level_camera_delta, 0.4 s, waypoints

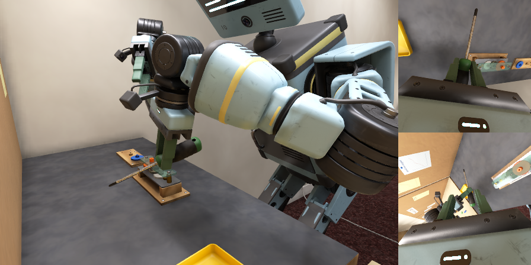R -148 37 623, -4 70 -72, 4 72 70, 46. L -78 179 479, -21 96 17, -43 -24 87, 26. Base. Camera 322, -1 25 97, 100 2 0

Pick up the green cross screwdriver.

R500500500 L471471526514450477474 B500500500
